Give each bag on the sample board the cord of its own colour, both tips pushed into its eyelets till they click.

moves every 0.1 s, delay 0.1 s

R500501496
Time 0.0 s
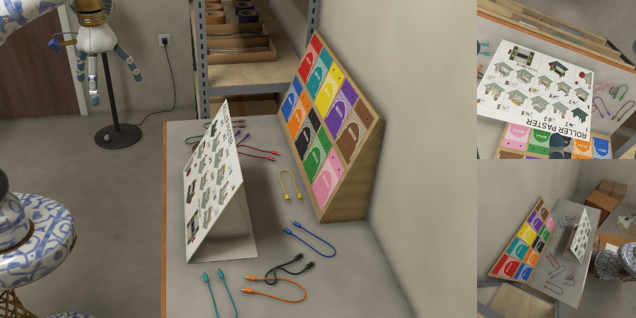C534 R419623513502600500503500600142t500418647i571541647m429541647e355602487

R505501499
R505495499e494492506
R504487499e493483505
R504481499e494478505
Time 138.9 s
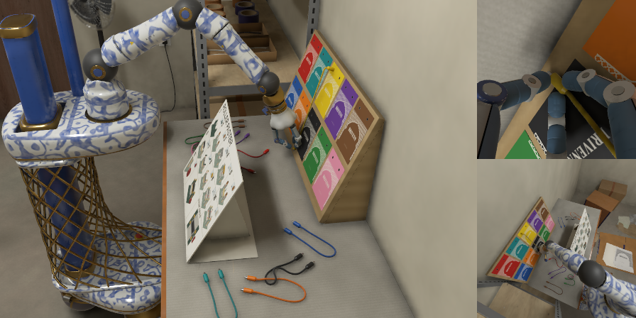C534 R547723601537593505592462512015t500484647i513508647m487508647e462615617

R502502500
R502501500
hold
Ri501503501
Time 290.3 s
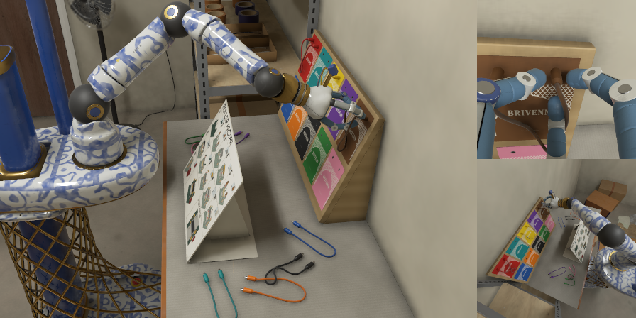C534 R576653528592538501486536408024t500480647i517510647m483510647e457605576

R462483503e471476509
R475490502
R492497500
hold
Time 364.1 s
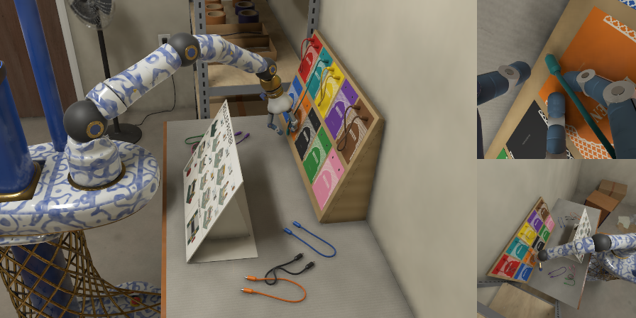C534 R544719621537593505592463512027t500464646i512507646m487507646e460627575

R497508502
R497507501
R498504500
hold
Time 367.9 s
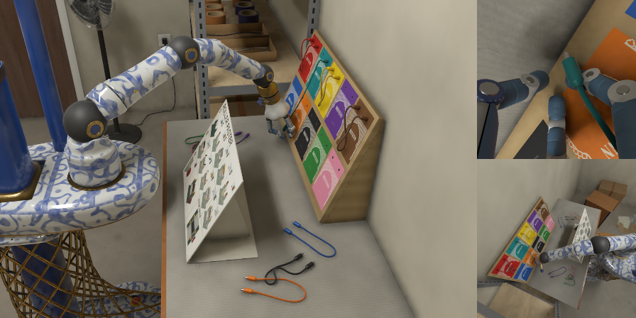C534 R542726622537593505592463512020t500483647i515510647m484510647e460630577

Ri501504502
Rm500504501
Ri501503501
hold
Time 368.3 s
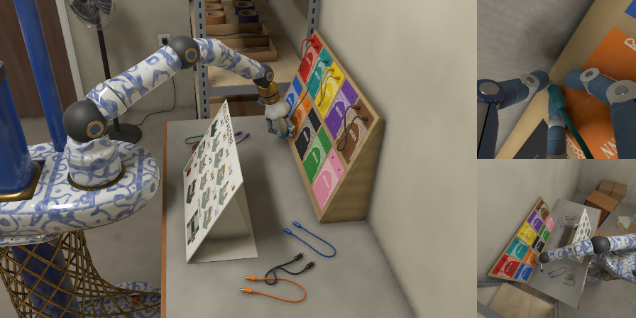C534 R542725622537593505592463512019t500483647i515510647m485509647e460630577

Ri501503501
Ri500503501m500504500
Rm501503500
hold
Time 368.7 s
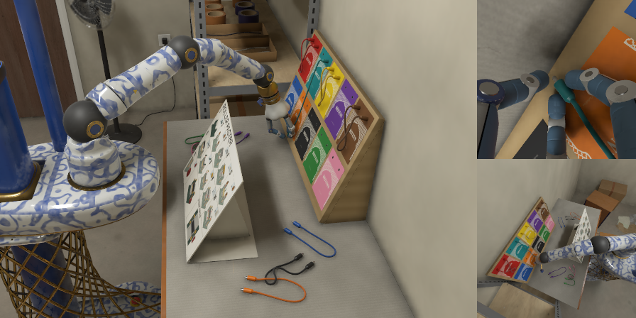C534 R542725622537593505592463512019t500483647i515509647m485509647e460630577

Ri500502500
hold
Rm501503500
hold
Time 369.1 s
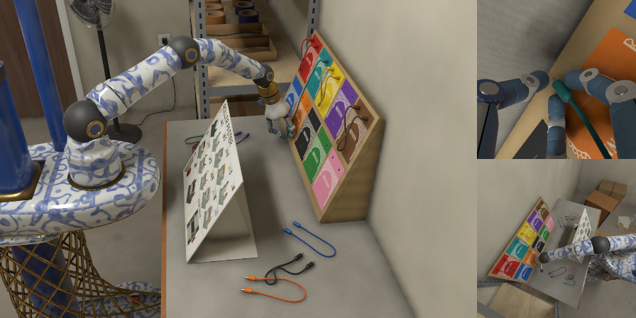C534 R542725622537593505592463512018t500483647i515509647m485509647e460630577

Rm501503500
hold
hold
Rm501502501
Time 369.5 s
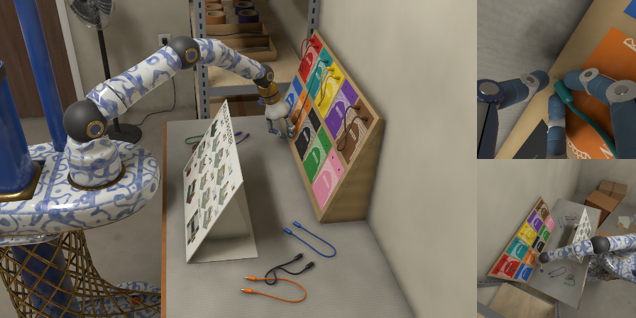C534 R542725622537593505592463512018t500483647i515509647m485509646e460630577

hold
hold
Ri500502500
hold
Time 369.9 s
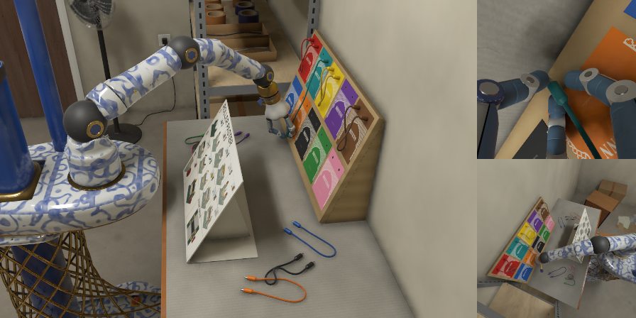C534 R542725622537593505592463512017t500483647i515509647m486508647e460630577

hold
Ri499501501
Rm500502500
hold
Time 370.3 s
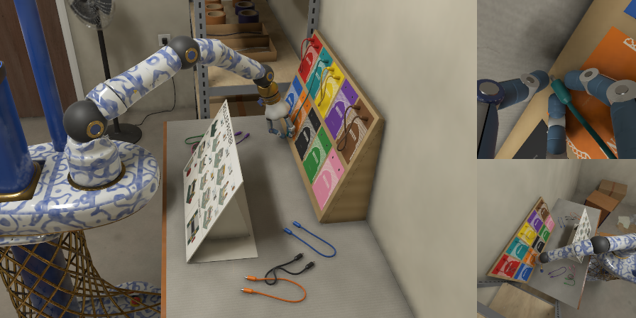C534 R542725622537593505592463512017t500483647i515509647m486508647e460630577

hold
hold
Rm499502500
Ri501502500
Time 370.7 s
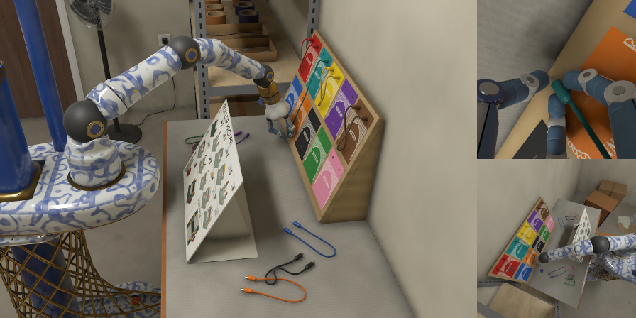C534 R542725622537593505592463512016t500483647i514508647m486508647e460630577

hold
Rm499502501
hold
hold
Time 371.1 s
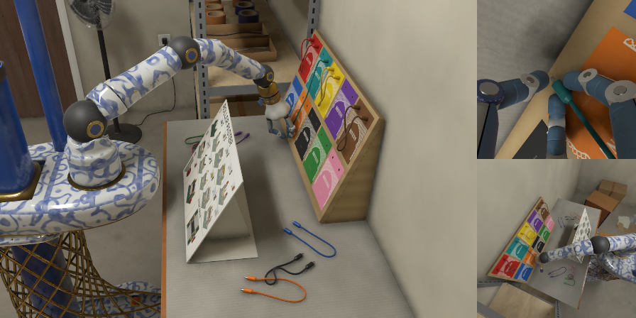C534 R542726622537593505592463512017t500483647i514508646m486508646e460630577

hold
hold
hold
hold
Rm498502501
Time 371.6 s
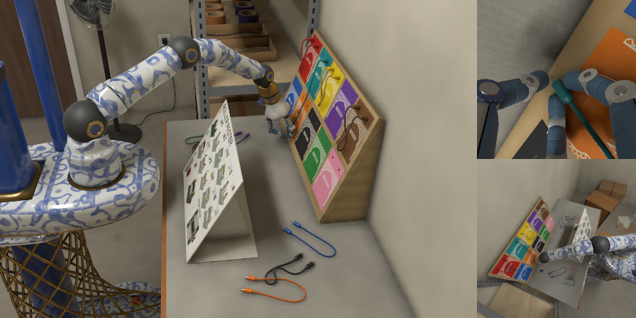C534 R542726622537593505592463512017t500483647i514508646m486508646e460630577

R500499499i501502501
R500498499i502502501
R501497499m498502501
R503498499i501501500m499501501
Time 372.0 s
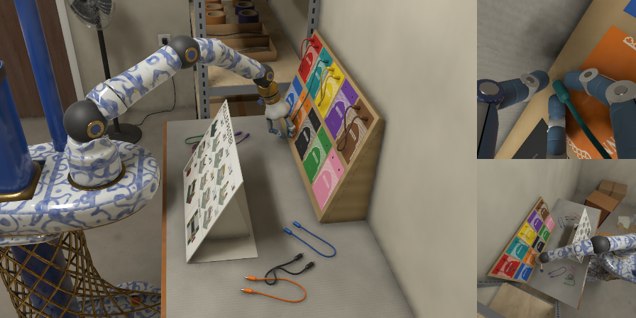C534 R542725622537593505592463512018t500483647i515509647m485509647e460630577

R503499500
R504501500
R503501500
Ri500503501
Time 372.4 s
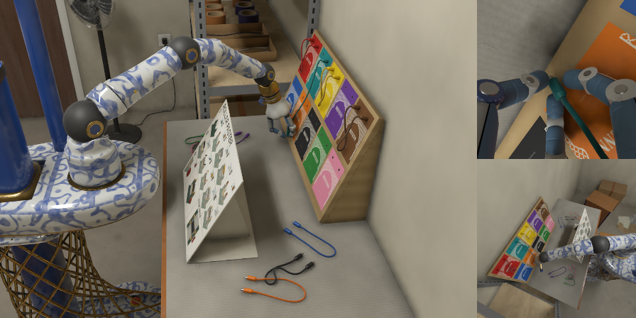C534 R543725622537593505592463512017t500483647i515507646m485507647e461630577

hold
Rm500504501
Ri500504501
Rm500505501
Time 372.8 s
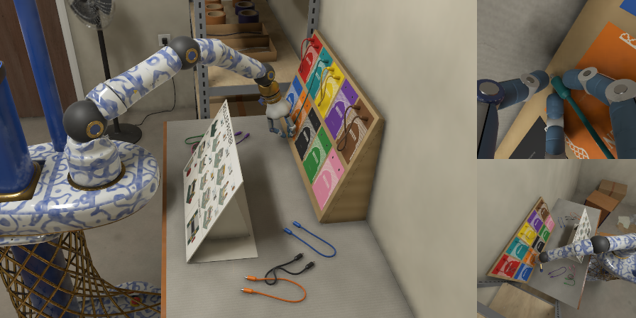C534 R543725622537593505592463512017t500483647i515507646m485507647e460630577

hold
Ri499504501
Ri499505501
Rm500506501
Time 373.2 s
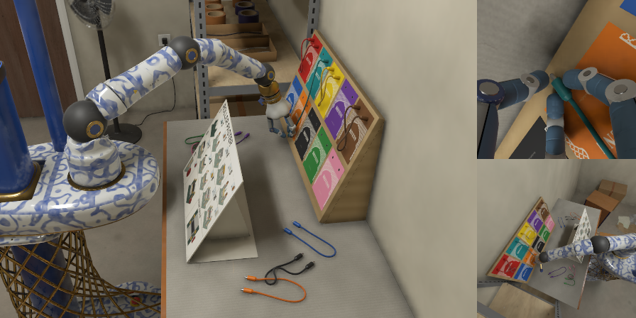C534 R543725622537593505592463512017t500483647i515507646m485507647e461630577

R503502500
R504502500m501506501
hold
Ri499506501
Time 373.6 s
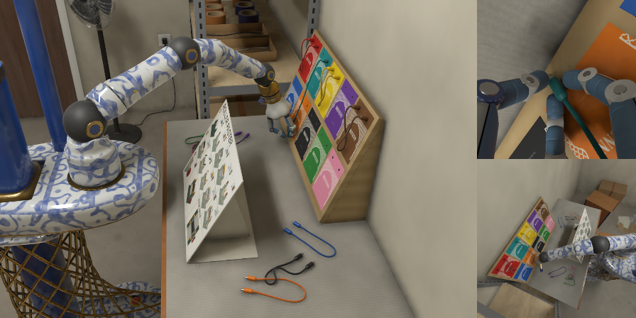C534 R543725622537593505592463512017t500483647i514507646m485507647e461631577

Rm501507501
hold
Rm502507501
Ri499507501m502508501
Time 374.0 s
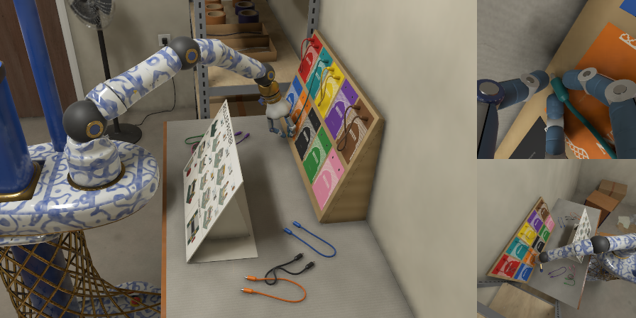C534 R543725622537593505592463512017t500483647i514507646m485507647e461631577

hold
Rt500503500i485493494m515493494
Rm516493494
Ri488494496m512495496
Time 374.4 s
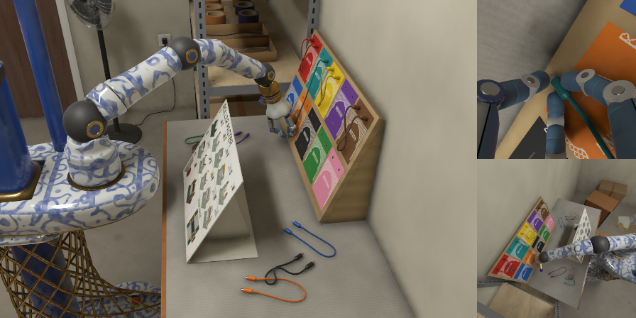C534 R544725622537593505592463512011t500485647i511505646m488505646e461631577

Ri490500497m510500497
Ri490502497m509502497
Rm509502497
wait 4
R497499500
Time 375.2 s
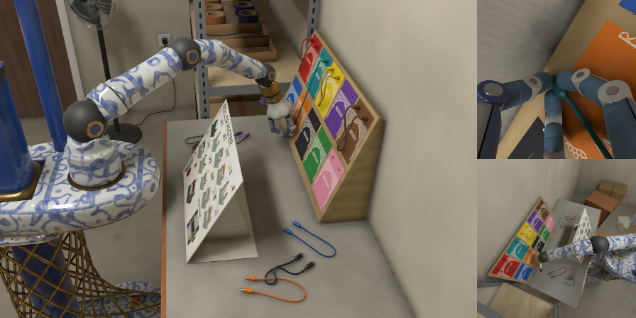C534 R544725622537593505592463512009t500486647i511503646m489503646e461631577

R494497499
R491495499
R489493498
R489490499
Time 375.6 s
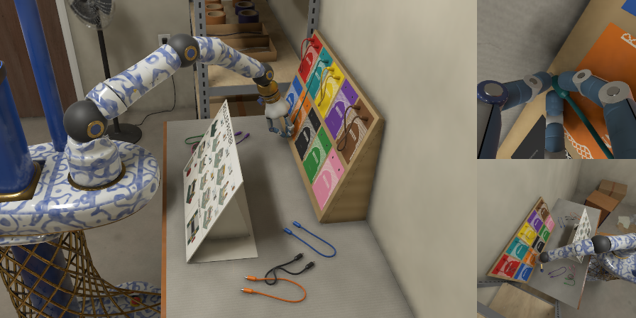C534 R541724621537593505592463512009t500486647i511504647m488504647e459628577

R490489499
R494493499
R498498499
hold
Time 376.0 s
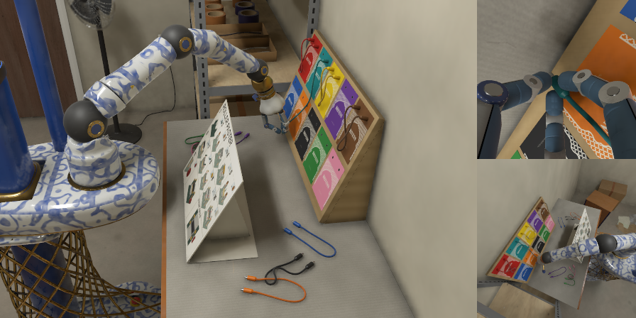C534 R537720621537593505592463512009t500486647i511504647m488504647e456622577

hold
R501490502498491499500
R501481504496481498500
R501474505495475496500
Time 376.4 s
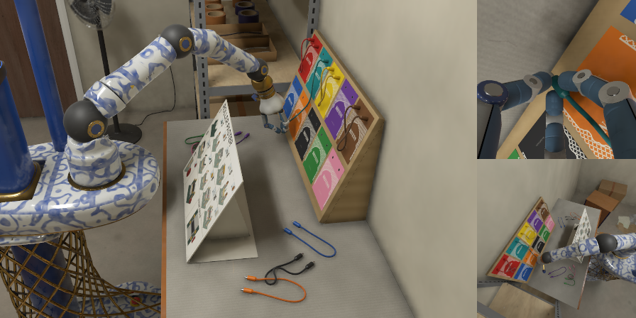C534 R538718621537593506591462518009t500486647i511504647m488504647e456621576

R502470506494471495500
R503468507494469494500
R503469507493469493500
R502468507493469492500
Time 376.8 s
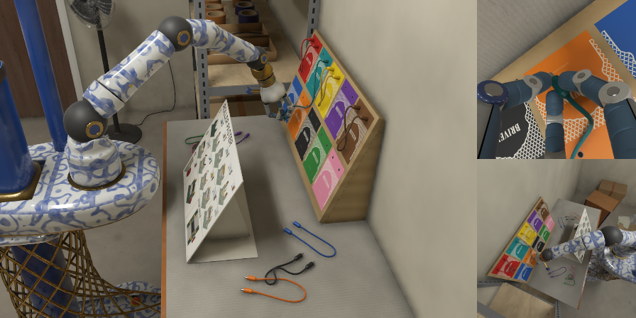C534 R539706624540590515572459557009t500486647i511504647m488504647e456613569

R502468507493470492500
R503469507492470491500
R503469507492470490500
R505468506492471489500
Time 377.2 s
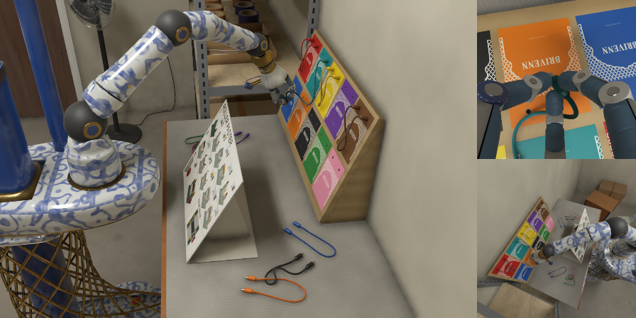C534 R540691628543587524531461587009t500486647i511504647m488504647e457607562

R506469504492471489500
R508470503492471488500
R510470503492471487500
R512470503491472486500
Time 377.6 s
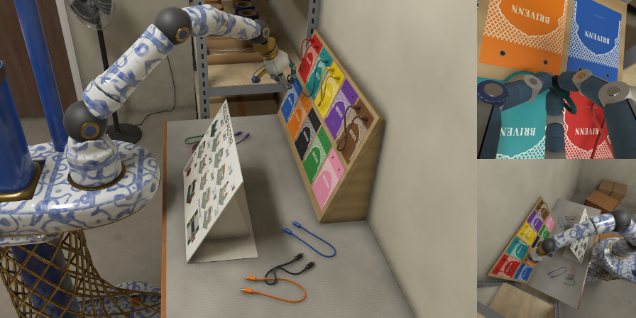C534 R542677630545583533483471594009t500486647i511504647m488504647e458603555

R512470502491472485500
R512470502492472485500
R512470501491473484500
R513471502491474483500
